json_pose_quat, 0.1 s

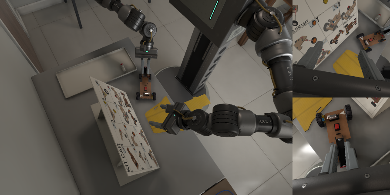R 390 -13 78, 42 52 -74, 78 -62 0, 16. L 539 252 234, 24 -67 -71, -94 -34 0, 74. Base. Camera 801 436 1032, -31 -31 -90, -79 61 6
{"right": {"position": [0.390, -0.013, 0.078], "rotation": [0.154, -0.840, -0.407, -0.324], "gripper": 0.016}, "left": {"position": [0.539, 0.252, 0.234], "rotation": [0.221, 0.756, -0.530, 0.314], "gripper": 0.074}, "base": [0.000, 0.000, 0.000]}

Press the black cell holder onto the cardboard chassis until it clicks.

{"right": {"position": [0.387, -0.010, 0.072], "rotation": [0.155, -0.839, -0.408, -0.324], "gripper": 0.009}, "left": {"position": [0.539, 0.251, 0.235]}}
